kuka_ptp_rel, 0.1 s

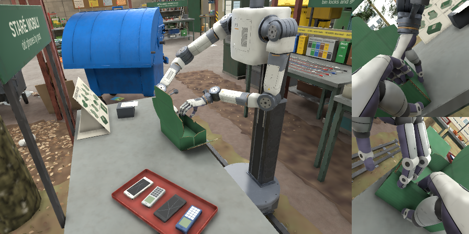R joints 53 28 -87 61 119 -53 -94, 506 -86 830, -3 14 -99, -21 97 14, 10, tips 15 35 125, 21 59 125, 4 60 124, -13 57 122, -28 58 109. L joints -1 0 -59 88 -66 -58 78, 427 -94 866, 52 -3 -86, -85 6 -52, 52, tips 15 -13 124, 22 -81 125, 3 -79 125, -13 -81 121, -27 -83 109. Torso joints 851. Base. Camera 865 1117 1499, -26 -85 -45, -94 32 -6

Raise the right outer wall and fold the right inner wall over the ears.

R: GRIP(0.4)
L: GRIP(51.8)
L: SET_middle({middle_x 1.0, middle_y -0.1, middle_z 0.0})
